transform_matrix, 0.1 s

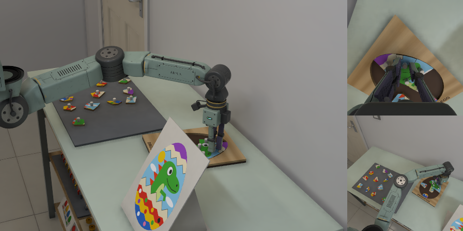R 848 -194 861, 0 0 -100, -81 -58 0, 20. Base. Camera 126 -1505 1766, 35 81 -47, 92 -39 2
matrix: 0.584 -0.812 0.000 0.848 -0.812 -0.584 -0.001 -0.194 0.001 0.001 -1.000 0.861; gripper: 0.020
base: 0.000 0.000 0.000

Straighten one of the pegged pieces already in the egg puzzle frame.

matrix: 0.584 -0.812 0.001 0.844 -0.812 -0.584 -0.002 -0.191 0.002 0.001 -1.000 0.880
